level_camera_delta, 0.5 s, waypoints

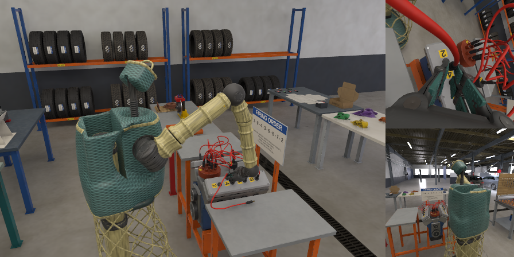R 238 979 1597, -44 62 65, 36 -54 76, 15. Base. Camera 1128, 0 37 93, 100 1 0

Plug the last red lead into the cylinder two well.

R475541537486508522485 B500500500
